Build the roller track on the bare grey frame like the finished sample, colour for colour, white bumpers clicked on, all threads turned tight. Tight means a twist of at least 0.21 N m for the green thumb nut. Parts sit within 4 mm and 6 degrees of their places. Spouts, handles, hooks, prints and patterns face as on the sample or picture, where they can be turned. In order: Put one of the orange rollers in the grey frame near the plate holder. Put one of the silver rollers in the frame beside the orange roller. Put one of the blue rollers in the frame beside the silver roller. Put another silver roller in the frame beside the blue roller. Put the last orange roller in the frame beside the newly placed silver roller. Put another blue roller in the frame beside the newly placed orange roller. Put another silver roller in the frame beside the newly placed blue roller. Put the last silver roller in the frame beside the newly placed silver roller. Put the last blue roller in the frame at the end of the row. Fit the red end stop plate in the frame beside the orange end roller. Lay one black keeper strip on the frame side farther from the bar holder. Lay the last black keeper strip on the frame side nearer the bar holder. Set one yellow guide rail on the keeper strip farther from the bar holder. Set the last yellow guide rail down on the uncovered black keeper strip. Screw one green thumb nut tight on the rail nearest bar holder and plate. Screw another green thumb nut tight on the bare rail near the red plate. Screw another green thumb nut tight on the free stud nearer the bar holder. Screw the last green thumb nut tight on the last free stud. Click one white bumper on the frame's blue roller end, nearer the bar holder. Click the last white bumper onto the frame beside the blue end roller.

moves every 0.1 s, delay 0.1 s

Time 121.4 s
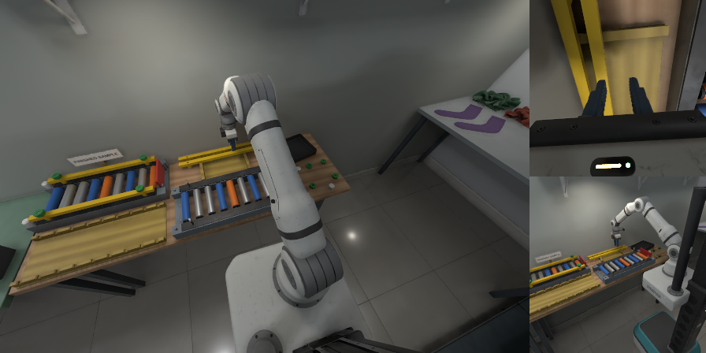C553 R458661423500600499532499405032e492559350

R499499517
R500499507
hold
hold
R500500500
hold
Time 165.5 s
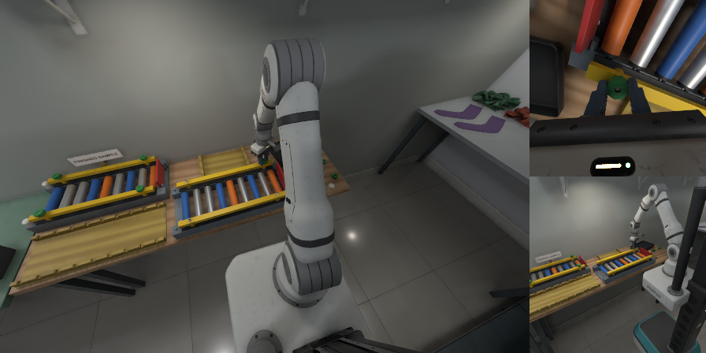C553 R497664396500600500419500441029e512537336

R500500500500519500510
R500500500500507500508
hold
hold
R500500500500496500500
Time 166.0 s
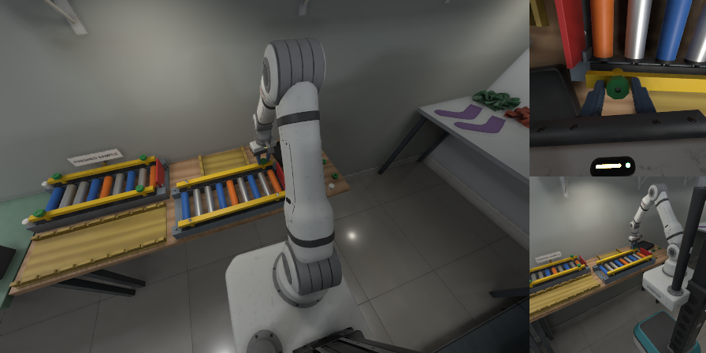C553 R497664396500600500410500456037e512537336

R500500500500476500500
R500500500500455500500
R500499500500445500500
R500499500500443500500
R500500500500442500500
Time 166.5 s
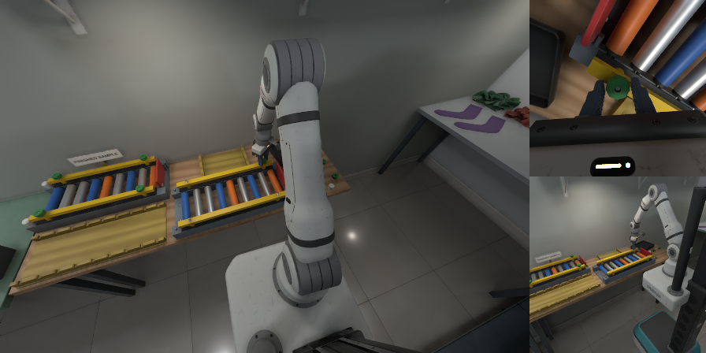C553 R497664396500600500463500407037e512537336

R500500500500442499500
R500500500500443499500
R500499499499443500500
R501500499499442500500
R501500500500442500500
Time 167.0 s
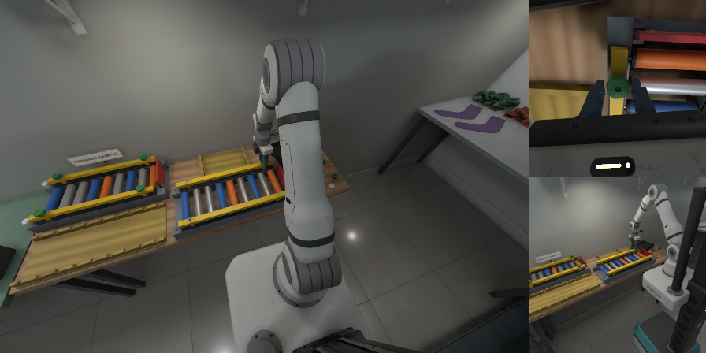C553 R497664396500600499562499422037e512537336

R500500500500442500500
R500499500500443500500
R500500500500443500500
R500500500500442500500
R500500500499442499500
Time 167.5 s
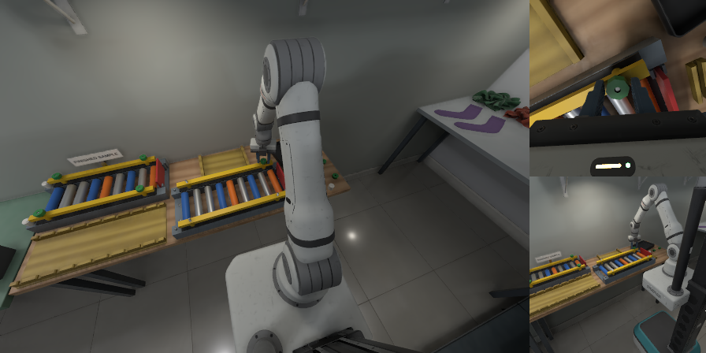C553 R497664396500600500599500515037e512537336

R500500500500442499500
R500500500500442500500
R500499500500443500500
R500499500500443500500
R500500500500442500500
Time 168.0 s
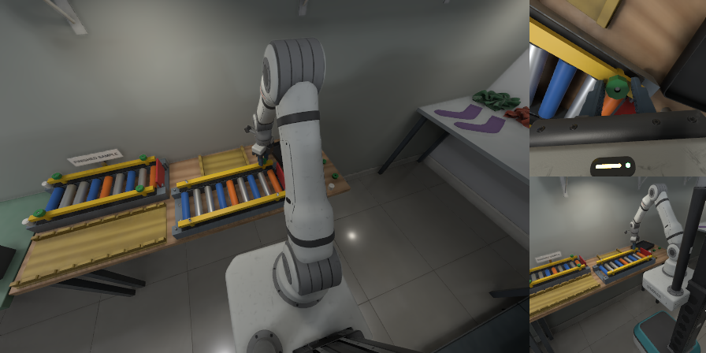C553 R497664396500600500537500593037e512537336

R500500500500442500500
R500500500500443499500
R500500500500443499500
R500500499500442500500
R500499500499442500500
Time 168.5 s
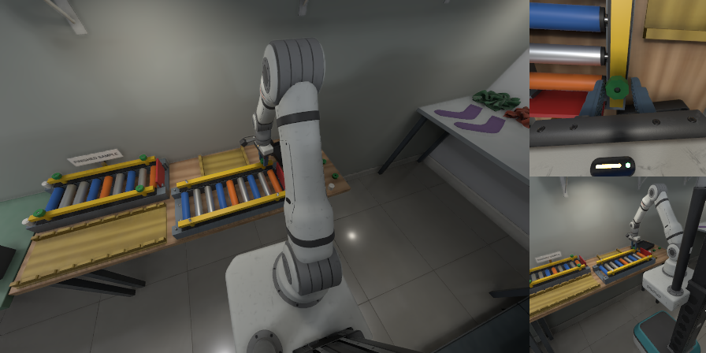C553 R497664396500600500438500578037e512537336

R500499500500446500485
R500500500500463500500
R501500500500481500500
R500500500
hold
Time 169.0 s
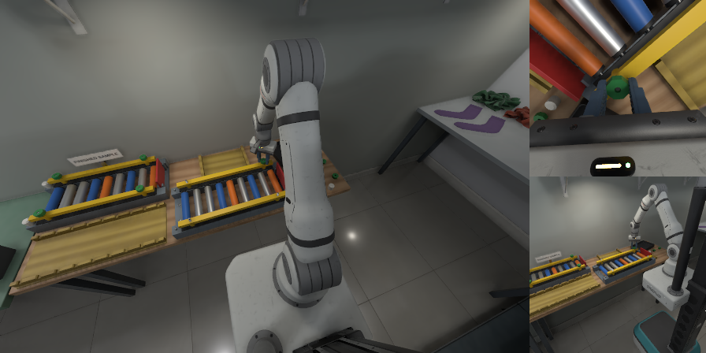C553 R497664396500600500405500532029e512537336

R500500500500500500500
hold
R500500500500500500490
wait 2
R500500500500523500500
R500500500500547500500
R500500500500557500500
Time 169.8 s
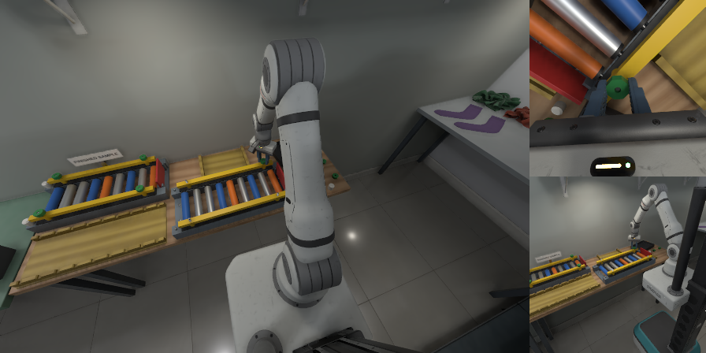C553 R497664396500600499421501561029e512537336

R500500500500557500500
R500500500501558500500
R500500500501558500500
R500500500501558500500
R500500500501558500500
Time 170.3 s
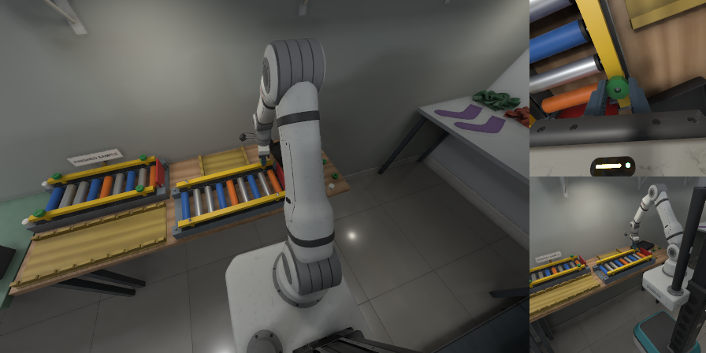C553 R497664396500600499513501599029e512537336

R500500500501558500500
R500500500501557500500
R500500500501557500500
R500500500501558500500
R500500500501558499500
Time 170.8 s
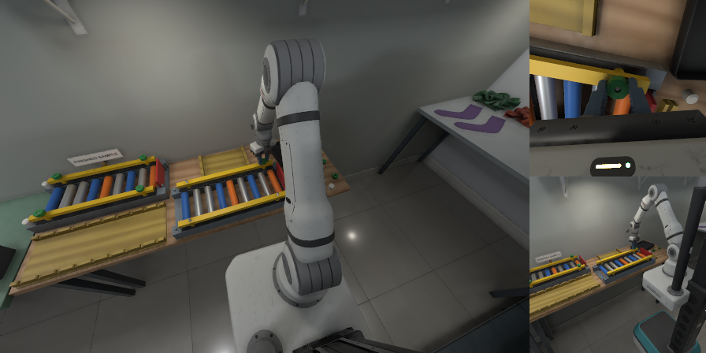C553 R497664396500600499592501539029e512537336

R500500500501558499500
R500500500501558499500
R500500500500557499500
R500500500500557499500
R500500500500558499500
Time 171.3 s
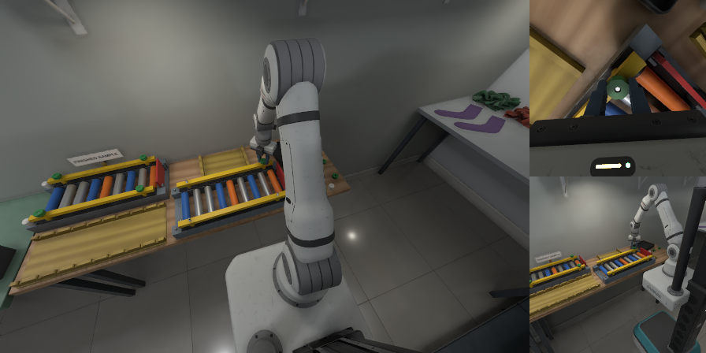C553 R497664396500600499580500440029e512537336

R500500500500558499500
R500500500500558499500
R500500500500558499500
R500500500500557499500
R500500500500557500500
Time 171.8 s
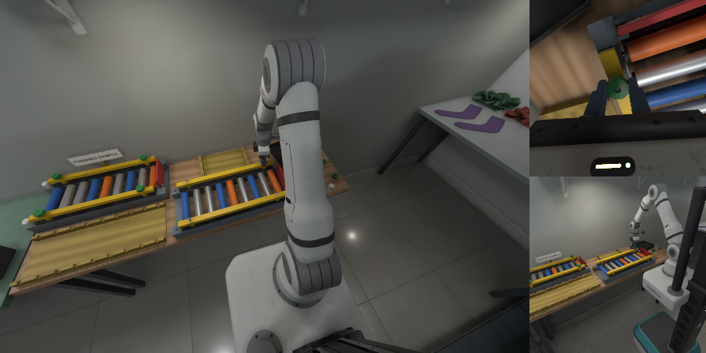C553 R497664396500600500488500401029e512537336

R500500500500558500500
R500500500500558500500
R500500500500555500500
R500500500500538500500
R500500500500519500510
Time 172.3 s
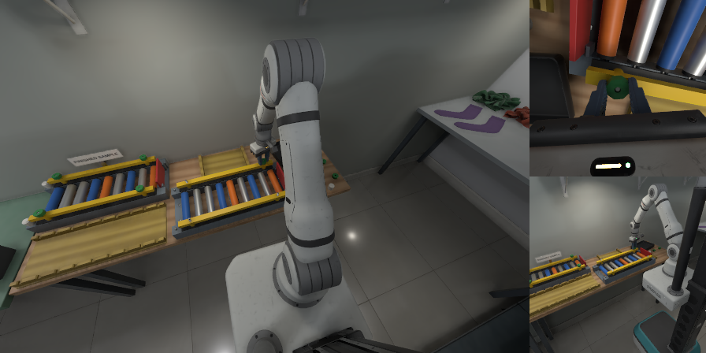C553 R497664396500600500413500451029e512537336

R500500500500507500508
hold
hold
R500499500500496500500
R500499500500477500500
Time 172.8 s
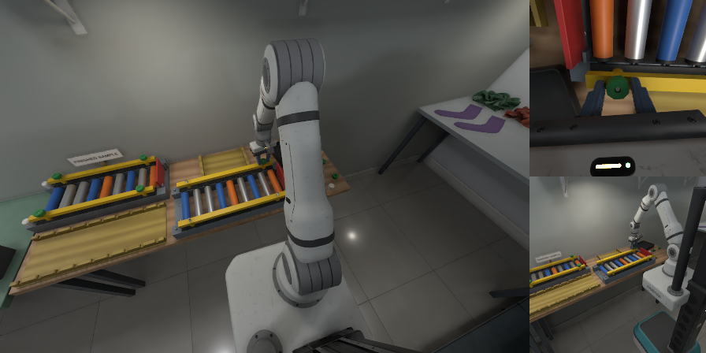C553 R497664396500600500411500455037e512537336

R500500500500456500500
R500500500500444500500
R500500500500442500500
R500500500499442500500
R501500499499443500500
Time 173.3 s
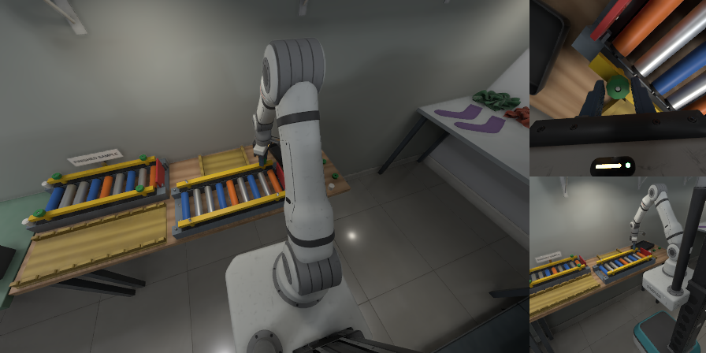C553 R497664396500600499483499401037e512537336

R500500500500443500500
R500499500500442500500
R500499500500442500500
R500500500500442500500
R500500500500443500500
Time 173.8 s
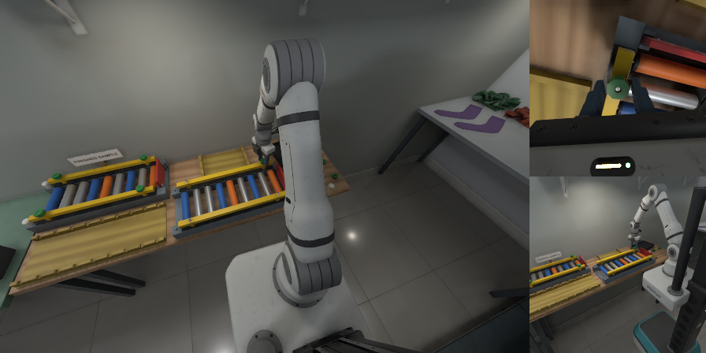C553 R497664396500600500577500436037e512537336

R500500500500443500500
R500500500500442500500
R500500500500442499500
R500500499500442499500
R500500499500442500500
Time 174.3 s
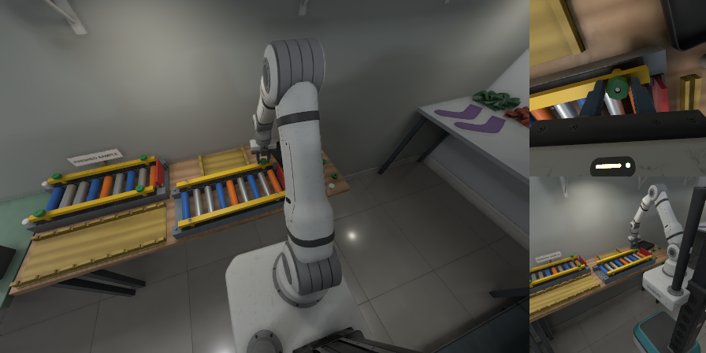C553 R497664396500600500594500535037e512537336

R501499500499443500500
R501499500499443500500
R500500500500442500500
R500500500500442500500
R500500500500443500500
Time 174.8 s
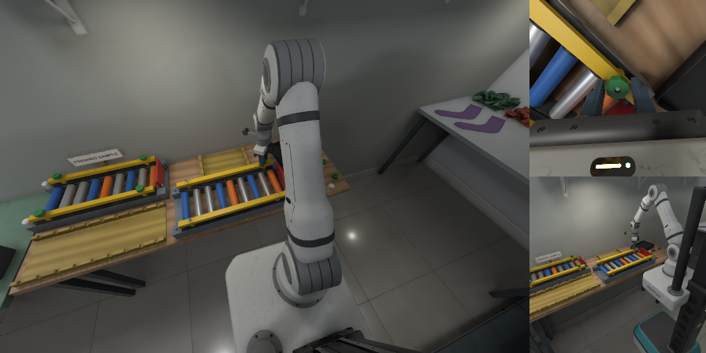C553 R497664396500600499517501599037e512537336

R499500500500443500500
R500500500500442500500
R500499500500442500500
R500499500500442500500
R500500500500446500485
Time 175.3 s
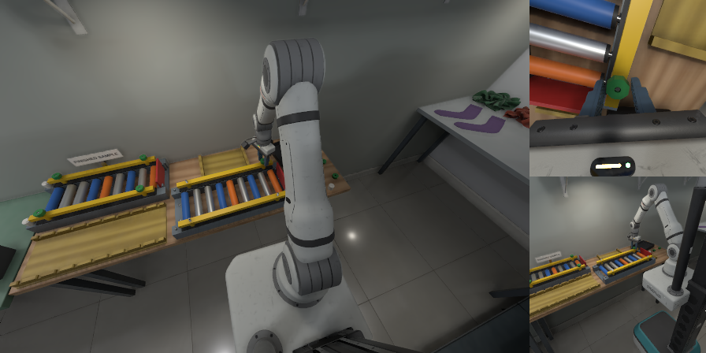C553 R497664396500600499423501564037e512537336

R500500500500463500500
R500500500500481500500
hold
hold
hold
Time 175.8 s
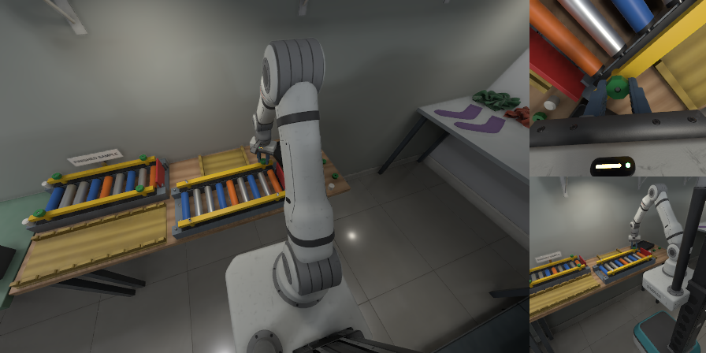C553 R497664396500600499406501533029e512537336

hold
R500500500500500500490
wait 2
R500500500500523500500
R500500500501546500500
R500500500501557500500
R500500500501557500500
R500500500501557500500
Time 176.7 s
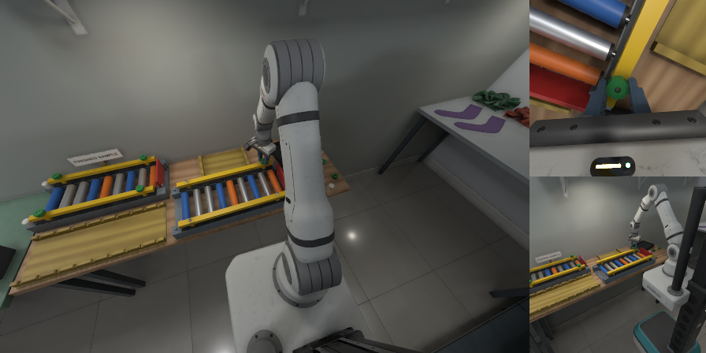C553 R497664396500600499443501582029e512537336

R500500500501557500500
R500500500501558500500
R500500500501558500500
R500500500501557500500
R500500500501557499500
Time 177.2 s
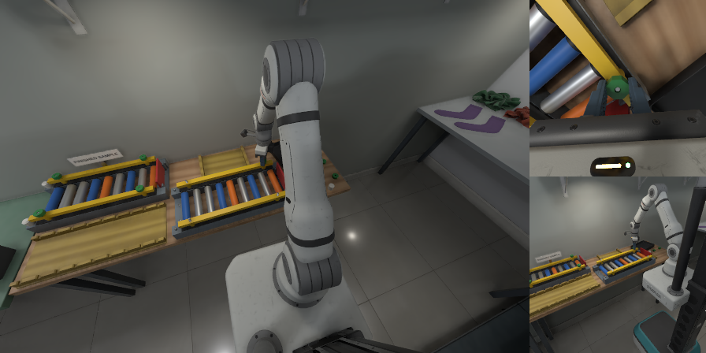C553 R497664396500600499533501594029e512537336

R500500500501558499500
R500500500501558499500
R500500500501557499500
R500500500500557499500
R500500500500557499500
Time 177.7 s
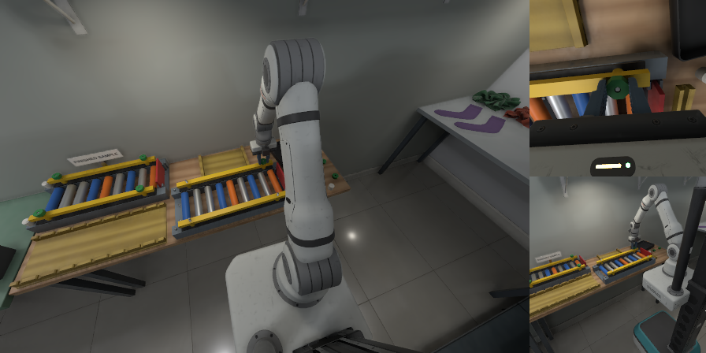C553 R497664396500600499600500509029e512537336

R500500500500558499500
R500500500500558499500
R500500500500557499500
R500500500500557499500
R500500500500558499500
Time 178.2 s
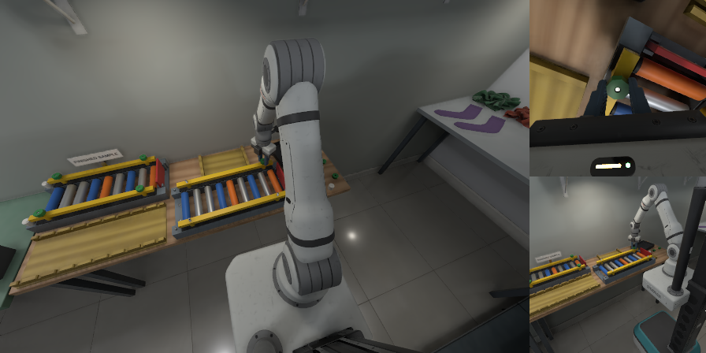C553 R497664396500600500558500419029e512537336

R500500500500558500500
R500500500500557500500
R500500500500557500500
R500500500500554500500
R500500500500538500500
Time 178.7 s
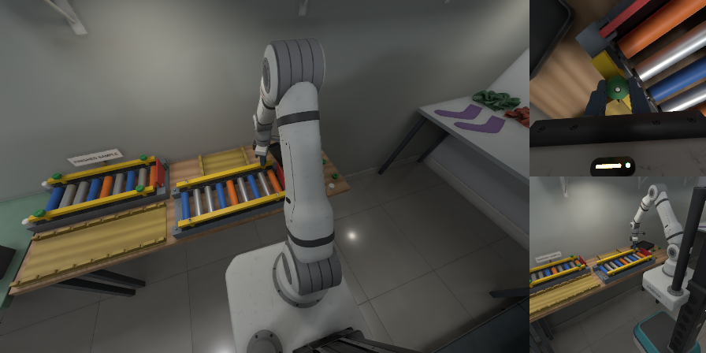C553 R497664396500600500460500408029e512537336

R500500500500520500500
hold
hold
R500500500500502500500
hold
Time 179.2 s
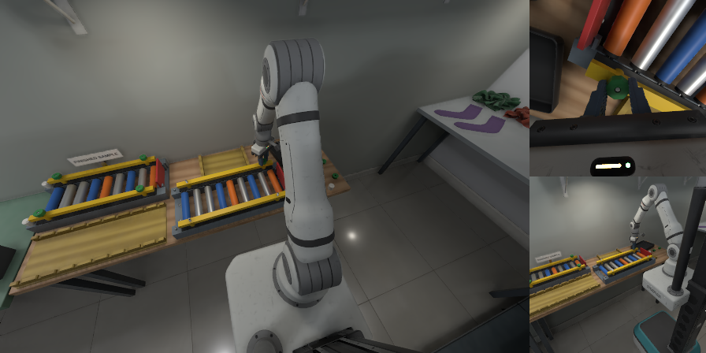C553 R497664396500600499438500421029e512537336

R500500500500502500511
hold
hold
hold
R500498500
R500493500
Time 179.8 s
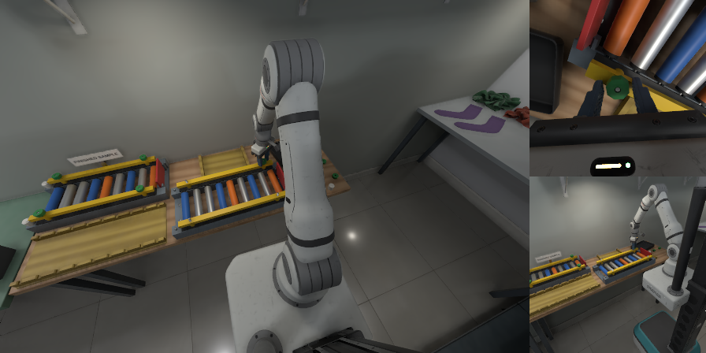C553 R497664396500600499437500422040e512537336

R502486500500499500500
R510478501500497500500
R521475503500494500500
R536482507500490500500
R548493509500487500500
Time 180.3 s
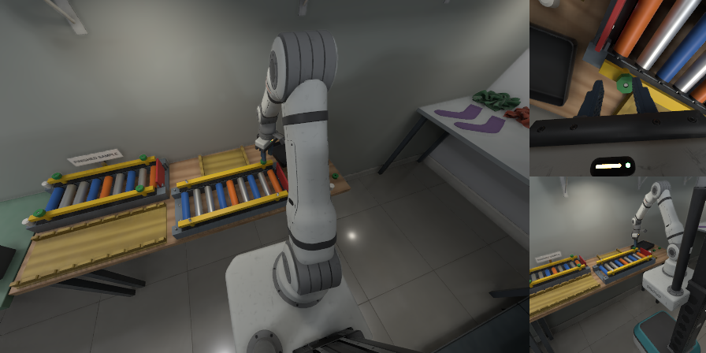C553 R505654398500600500444500417040e517533332

R554500510500485500500
R555501510500484500500
R555500510500484500500
R555500510500484500500
R555502510500485499500
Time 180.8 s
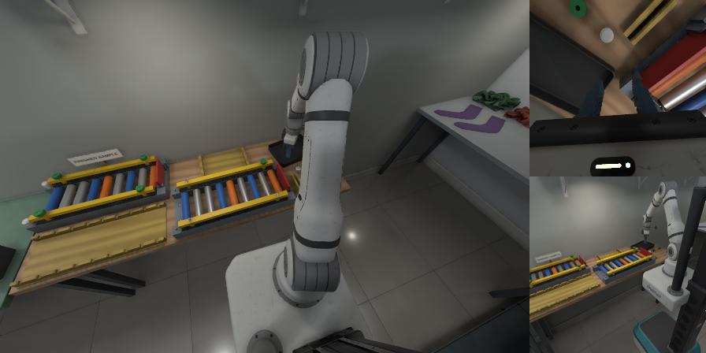C553 R534654403499600500470499405040e530534334

R554505510500485499500
R548516509500486499500
R541529508500488500500
R527538505500492500500
R515540503500496499500
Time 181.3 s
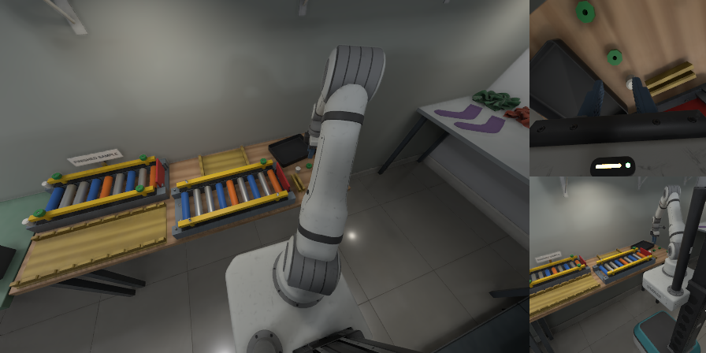C553 R557665408499600499492499400040e542543343

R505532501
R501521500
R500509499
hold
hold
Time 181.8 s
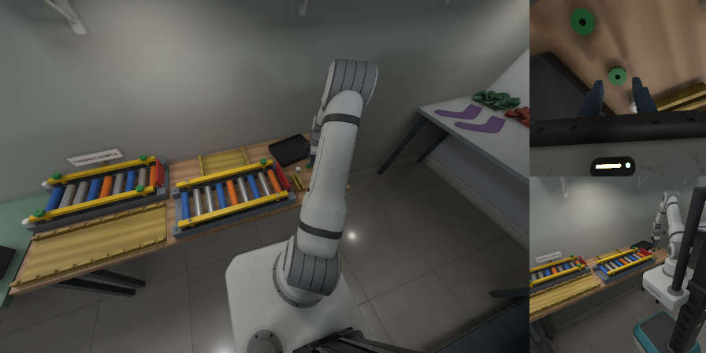C553 R558675408500600499493499400040e544548347

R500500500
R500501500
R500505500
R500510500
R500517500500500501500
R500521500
